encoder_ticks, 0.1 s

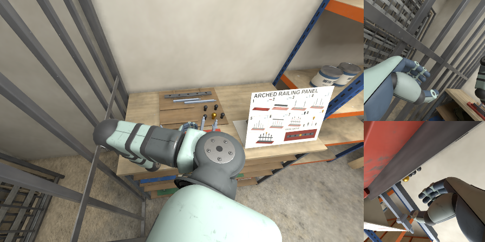R joints 87 -8 -7 116 68 -18 24, 191 -461 103, -82 -58 2, 57 -81 -14, 27, tips 12 19 105, 18 59 106, 3 59 105, -10 59 102. L joints 94 135 -15 103 -62 -75 -49, 51 267 118, 38 -92 2, -91 -38 -15, 29, tips 12 -19 104, 18 -60 106, 3 -60 105, -11 -60 102. Torso joints 811. Base. Head -64 52. Camera 84 -67 688, 27 -56 -78, -90 -44 0
3037,1962,1967,3363,2817,1848,2326,27,12,19,105,18,59,106,3,59,105,-10,59,102,3120,3584,1880,3222,1343,1194,1491,29,12,-19,104,18,-60,106,3,-60,105,-11,-60,102,811,0,0,2048,1318,2634

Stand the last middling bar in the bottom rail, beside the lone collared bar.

3103,1966,1967,3400,2802,1878,2316,21,13,22,105,18,56,105,3,56,105,-11,57,102,3120,3584,1879,3222,1343,1193,1491,28,12,-19,104,18,-59,105,3,-60,105,-11,-60,102,811,0,0,2048,1318,2634
